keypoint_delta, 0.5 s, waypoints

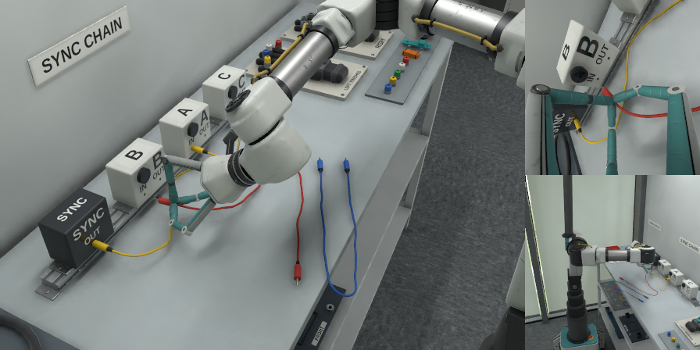R -177 678 725, -70 66 28, 59 75 -30, 1, tips 0 -4 165, 8 3 168, -8 3 168. Base. Camera 714, 0 64 77, 100 0 0

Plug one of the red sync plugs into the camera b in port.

R491506501503498508497492510t500503499i491496495m509496495 B500500500
